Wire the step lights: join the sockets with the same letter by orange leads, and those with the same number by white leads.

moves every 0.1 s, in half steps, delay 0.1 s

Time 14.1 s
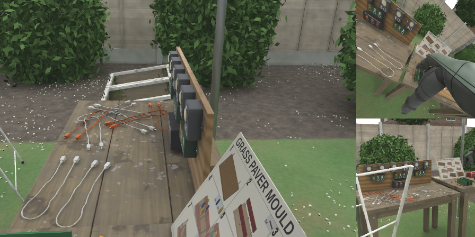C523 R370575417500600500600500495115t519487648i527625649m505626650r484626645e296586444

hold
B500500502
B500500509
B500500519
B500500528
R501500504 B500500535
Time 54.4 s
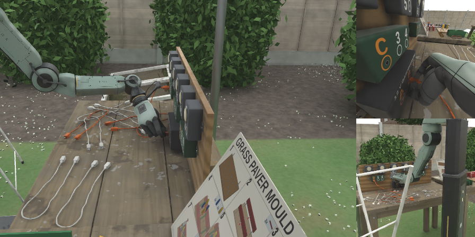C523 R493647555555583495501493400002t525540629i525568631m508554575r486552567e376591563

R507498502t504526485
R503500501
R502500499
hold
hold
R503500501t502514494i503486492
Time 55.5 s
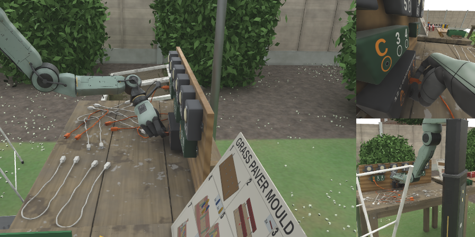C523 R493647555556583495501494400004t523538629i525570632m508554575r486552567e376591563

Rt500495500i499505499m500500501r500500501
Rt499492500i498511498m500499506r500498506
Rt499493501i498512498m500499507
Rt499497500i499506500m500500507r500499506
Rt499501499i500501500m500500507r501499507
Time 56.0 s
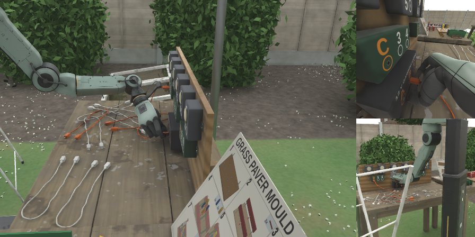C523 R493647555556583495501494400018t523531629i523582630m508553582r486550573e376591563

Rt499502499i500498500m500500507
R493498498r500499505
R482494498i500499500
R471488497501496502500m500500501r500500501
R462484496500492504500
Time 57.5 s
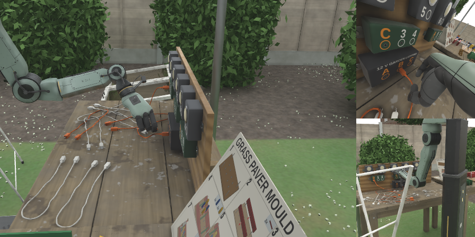C523 R478641554523597507555493417014t522533628i523580630m508553589r487549580e361600554

R486492503488468518500
R486490503487468516500
R487490505486468514500
R487490505486468514500
R488492507484468513500
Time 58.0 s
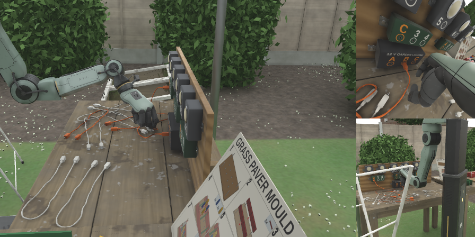C523 R473638555507600499579493438014t522533628i523580630m508553589r487549580e360601554

R488492507483470511500
R488492509483470511500
R489490511483468511500
R490490513482468509500
R491492514482468509500
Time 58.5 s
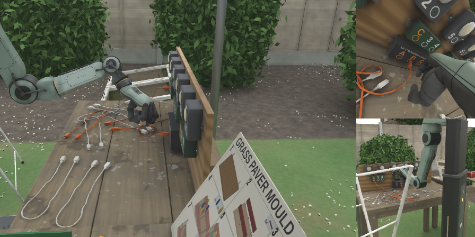C523 R470636557500598482594494466014t522533628i523580630m508553589r487549580e358601554

R491492514481468507500
R493490514483468505500
R493492516482468503500
R494494517480468504500
R496494517480470504500
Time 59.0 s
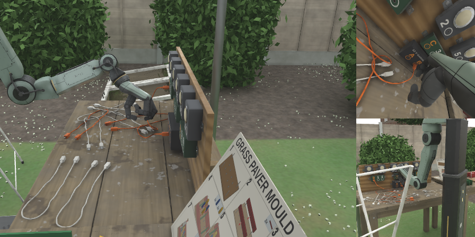C523 R468633561503593464600496498014t522533628i523580630m508553589r487549580e356602555

R496494517481470501500
R497496519482468498500
R497496519482468498500
R498496518480468499500
R499498520481468497500
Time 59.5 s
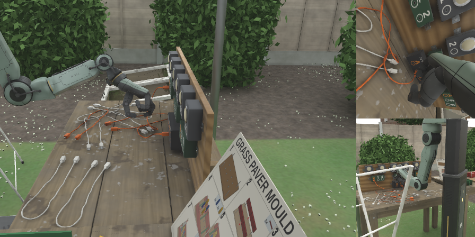C523 R468632565516585450596498528014t522533628i523580630m508553589r487549580e351604555

R499498520483468494500
R498498518483468494500
R500500517483468494500
R501502519482468492500
R501504519482466492500
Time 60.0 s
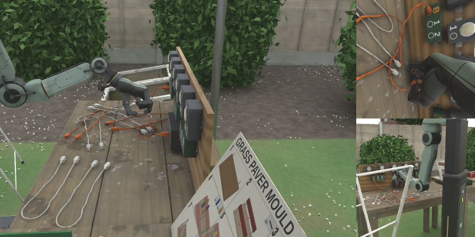C523 R469631570538574444583500556014t522533628i523580630m508553589r487549580e345605554

R502504516484466491500
R502506516486468491500
R501510519487472488500
R504520520490478491500
R505534517
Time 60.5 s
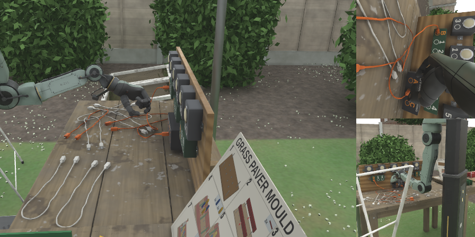C523 R470633575559562448564503577014t522533628i523580630m508553589r487549580e340607552

R504530511
R502514506
hold
R498500501
hold
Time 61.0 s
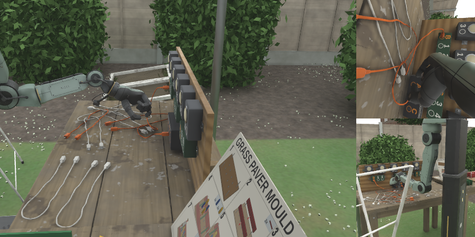C523 R471637577559562449563503577014t522533628i523580630m508553589r487549580e340606552

hold
hold
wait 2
R512514482503500497500
R523532465507500495500t500505499i500495499m500500499r500500499
R530544456508500493500t500501500i500499500m500500501r500500501
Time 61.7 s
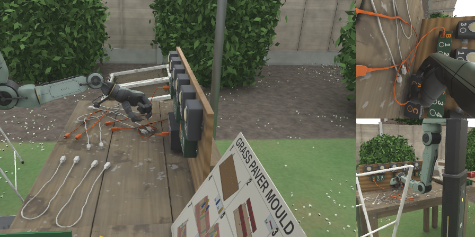C523 R473641573560562450563500577013t522533628i523579630m508553589r487549579e340607551

R530548456508500493500t500504499i500496499m499500500r500500499
R523544465505500496500t501509497i502492497m500500497r500500497
R515534477503500497500t500499501i500500501m500500501r500499500
R506526489m500500501r500500501
R502520495t499494502
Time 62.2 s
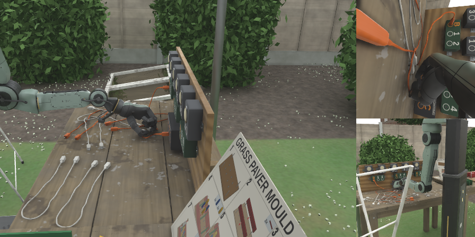C523 R479651565563562453563494577008t523537628i524576630m508553589r487548579e342606550

R496512506
R488504518i500501500
R479500530
R473500536
R475500534
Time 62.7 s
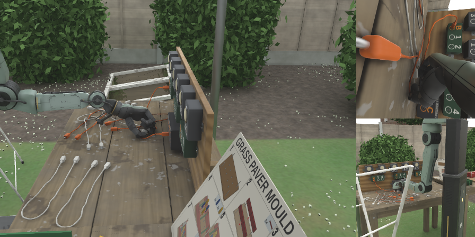C523 R476653570563562453563494577011t522535629i523578631m508553589r487549579e340606550

R481500527
R488504518
R492506512
hold
Ri499500499
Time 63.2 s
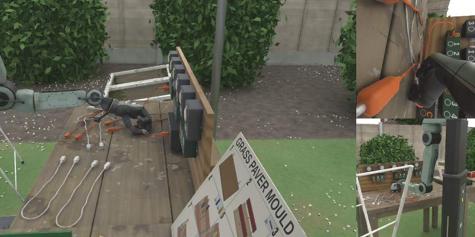C523 R472653575563562453563494577012t521534629i523578631m508553589r487549579e338607550

Rt502500500
hold
hold
Rt502502500i500499500
Rt501505500i500496500
hold
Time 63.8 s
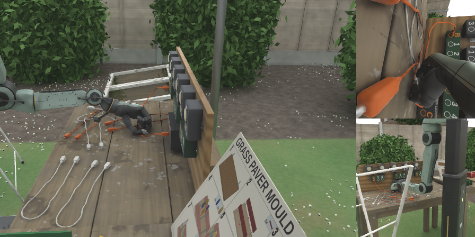C523 R472653575563562453563494577010t521536628i523577630m508553589r487549579e338607550

Ri500496500
Ri500495500
hold
Rt501502500i500495500
R500504500i500495500
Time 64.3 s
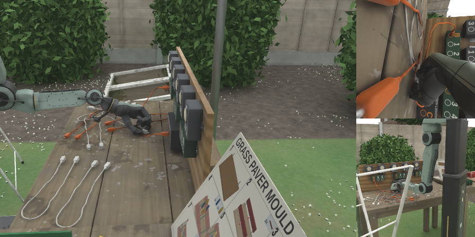C523 R472653576563562453563494577004t521539629i524572631m508553589r487549579e337607550

Rt501503500i501495500
Rt502504498i501495498
Rt503515493i503486492m500500497r500500497
Rt504524486i505478485m500500496r500500496
Rt504525486i505476484
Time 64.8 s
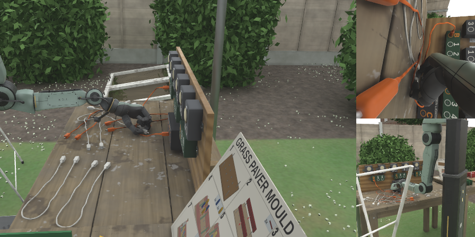C523 R472653576563562453563494577001t522541628i524570631m508553587r487549577e338607550

Rm500500496r500500497
Rm500500496r500500497
Rt504525485m500500496r500500497
Ri505475483m500500496r500501497
Rm500500496r500501497
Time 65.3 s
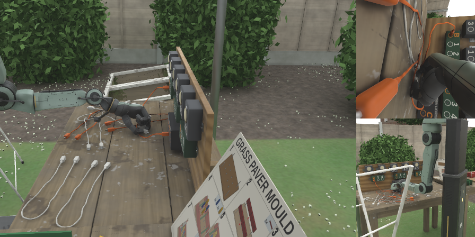C523 R472653576563562453563494577001t521542628i525570631m508553582r487549573e338607550

hold
Rm500500497r500501497
hold
R499504498m500501498r500501498
R498492501
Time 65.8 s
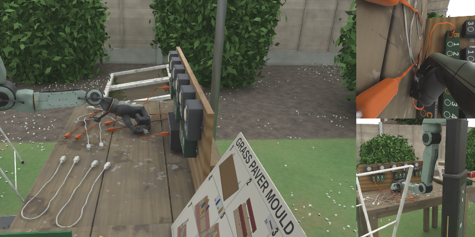C523 R472653576563562453563494577001t521542628i525570631m508553577r487551568e338607550

R498478501
R500458504501496497500
R497444510503490497500t504522488i504478486m500501499r499501499
R495442519507482495500t503518491i503481489m500501497r500501498
R492444529512474491500t502514494i502485492
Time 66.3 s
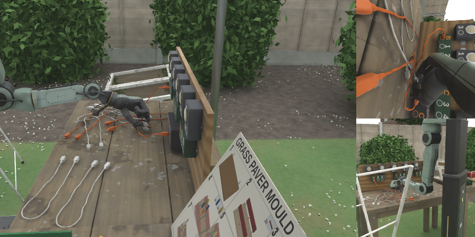C523 R471643578566562458559492580001t521542629i525570631m508554576r486551568e336607550

R490448540513470490500t503516492i503483490m500500499r500501499
R489452549514470492500t503518490i503481488m500500501
R492460557514470492500t504521488i505479486r500500501
R496466560516468492500t504523486i505477484
R499470563517468493500t504525484i505475482m500499501
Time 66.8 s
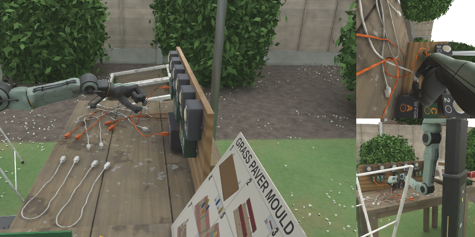C523 R469629594580559489530475592002t521542629i524570632m508555575r486552567e334607548

R502472564517468495500
R507476566518468497500
R512480564516468498500
R524482561516468498500
R534484560517468500500
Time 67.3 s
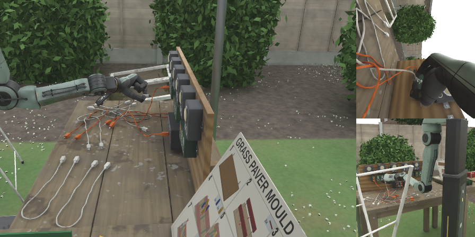C523 R472623613581555522502461592001t521542629i525570632m508554575r486552567e345606551

R546488551515470500500
R554492539513474501500
R551494525509486501500
R541496512
R524498506501498502500t504524486i505475483
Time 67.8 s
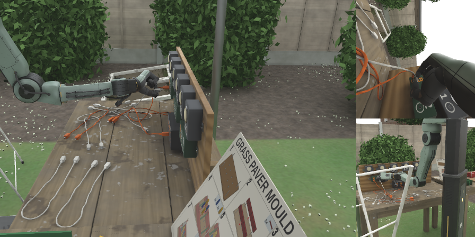C523 R484620623575552541486452587001t521542629i525570632m508554575r486552567e365599554

Rt504520489i504479487m500501499r500500499
Rt503516492i503483490m500501498r500501498
Rt502512494i502486492
Rm501500500r499500500
Rm500500501r500500501
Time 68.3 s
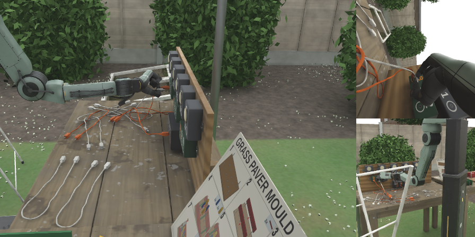C523 R485620623575552542485452586002t521542629i524570632m508555574r486553566e366598554

hold
hold
R511500500501502502500
R523498499500504504500
R524498501500504504500
R518500502499504503500
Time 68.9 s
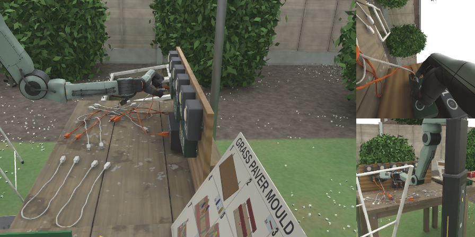C523 R489620623574554540488451587002t521541629i524570632m508555575r486553567e370596555

R512500502
R509498501
R509500501
R509500501
R509500501t502514493i503486492m500499501r500499501
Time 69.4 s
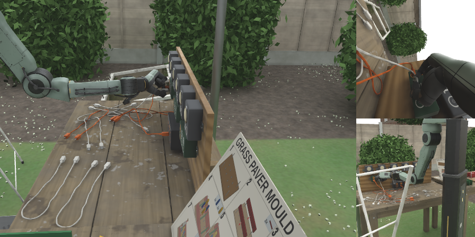C523 R492620623574554539489452587002t521541629i524570632m508555575r486553567e372595556

R509500501t503517492i504483490
Rt503519490i504481488
Rt503521489i504479487
R507500502t504524487i505477485
Rt504526485i505475483
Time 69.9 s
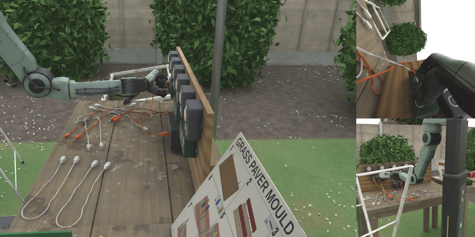C523 R492620623574554539489452587001t522541629i525569631m508554576r486552568e372595556

hold
R508500503501504502500
R508498503501506502500
R510498503
R512500504
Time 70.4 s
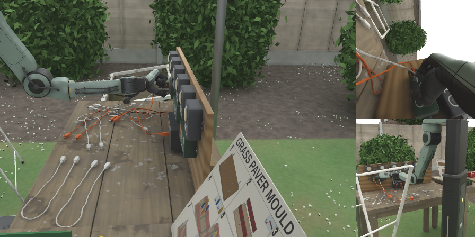C523 R492620623575555537492451587001t521541629i525570631m508554576r486552568e372595556

R514500503
R514500503
R514500503
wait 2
R514500503499500503500
R516498502
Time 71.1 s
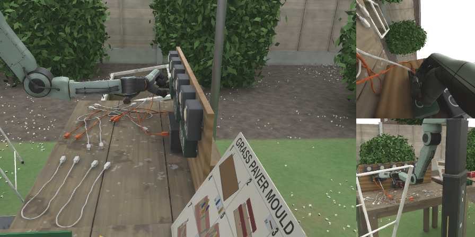C523 R493620624575555537492452587001t521541628i525570631m508554576r486552568e372595556

hold
R518500502500498500500
R514500503
hold
hold
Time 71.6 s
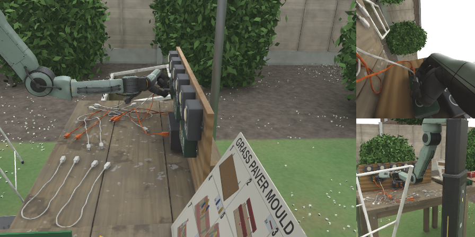C523 R494620624574556538492452587001t521541628i525569631m508554576r486552568e374594556

R507500502
R503500501
R498500501
R494500500
Rt505524486i505476484
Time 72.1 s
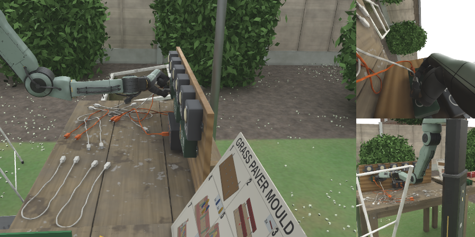C523 R494620623574556538492452587001t521541629i525569632m508554576r486552568e373594556

Rt504520489i504480487r500500499
Rt505522487i505478485
Rt505525485i505476483
R500498500t505526484i506475482
hold
R498500501r500500501
hold
Rt504522487i505478485
Rt502510496i502490495r500500499
Rt500499500i500499500r500500499
Ri500501500
Rt500499500
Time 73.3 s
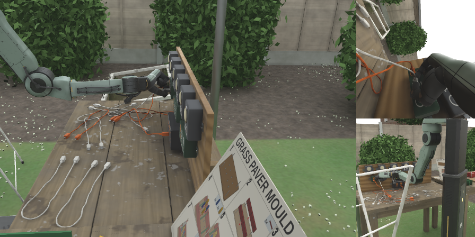C523 R493620624574556538492452587004t520539629i524571632m508554576r487552567e373594556

Rt500499500i500501500
Rt501498500i500502500
Rt501494500i499507499m500499503r500499503
Rt502490499i499510498m500499507r500497507
Rt501493499i499508498r500497509
Rt501498499i500503499m500500507r500498508
Rt500502500m500500507r500500506
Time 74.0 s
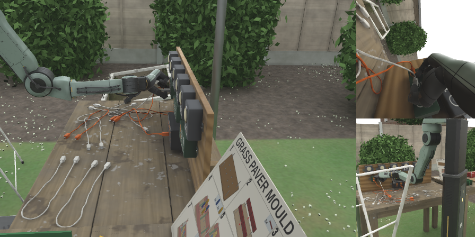C523 R493620624574556538492452587017t522530628i523581630m508553582r487548574e373594556

Rm500500506r500500504
R490496497m500500504
R477492496
R465488492498502501500m500500501
R455484490497506499500
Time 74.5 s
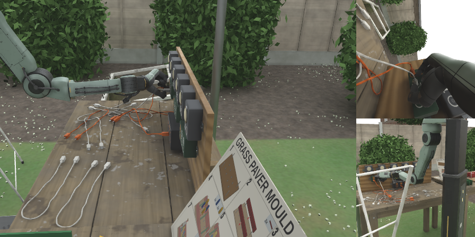C523 R490619623574556538492452587014t522533628i523580630m508553589r487548579e368597555

R453486489493514498500
R454488486487522501500
R457488485485526500500
R460488481485528500500
R463492476486526501500
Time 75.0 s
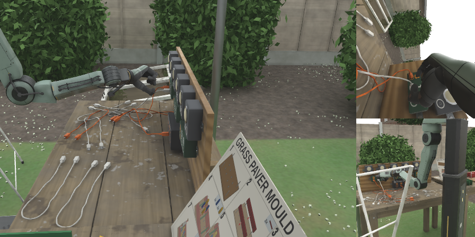C523 R479616619578559521506460591014t522533628i523580630m508553589r487548579e353603554

R467498470486526501500
R471502464484528502500
R478508459484528504500
R482514455483530505500
R490520452483532505500
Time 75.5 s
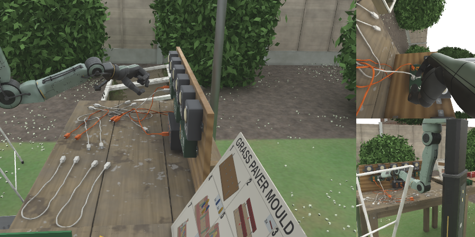C523 R470616609579561492530473591014t522533628i523580630m508553589r487548579e341606553

R496524452483532507500
R501526452484532508500
R506530455484532508500
R509534458485530510500
R510538460483530511500
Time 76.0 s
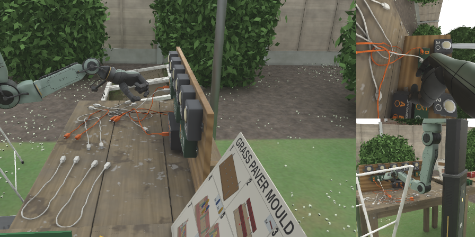C523 R469623593566563458560491580014t522533628i523580630m508553589r487548579e341606554

R509542464485528510500
R510546470489526511500
R508546477494516507500
R506540487
R500526494
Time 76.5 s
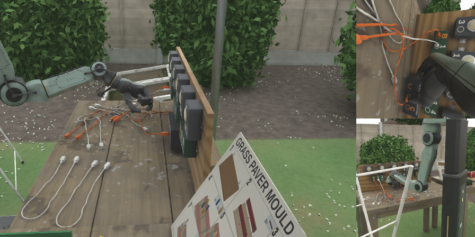C523 R470634584550562440575503566014t522533628i523580630m508553589r487548579e345605557

hold
R500500500
hold
hold
hold
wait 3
